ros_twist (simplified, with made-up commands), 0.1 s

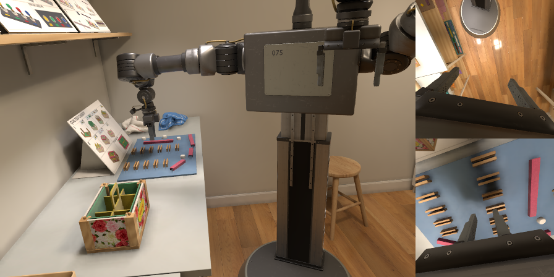R -9 -713 99, 0 0 -100, -91 -42 0, 36. L 356 150 439, 0 0 -100, 0 100 0, 110. Base. Camera 1134 149 576, -84 -41 -34, -41 91 -8

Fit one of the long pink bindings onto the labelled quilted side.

right_twist: {linear: {x: -0.214, y: -0.109, z: -0.022}, angular: {x: 0.00, y: 0.00, z: 0.00}}
right_gripper: {position: 0.036}
left_twist: {linear: {x: 0.000, y: 0.000, z: 0.000}, angular: {x: 0.00, y: 0.00, z: 0.00}}
left_gripper: {position: 0.110}
cmd_vel: {linear: {x: 0.000, y: 0.000}, angular: {z: 0.00}}
